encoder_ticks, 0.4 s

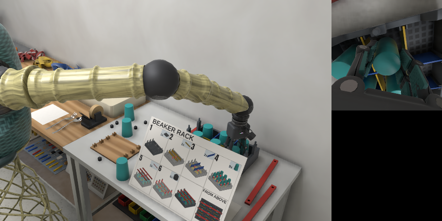R joints 105 44 38 65 -59 -59 -67, 874 -548 83, 0 1 -100, -96 29 1, 48. Torso joints 774. Camera -37 -1252 926, 52 69 -50, 81 -59 2
3243,2554,2481,2789,1382,1373,1288,48,774

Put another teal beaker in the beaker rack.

3234,2553,2484,2786,1381,1379,1288,38,774
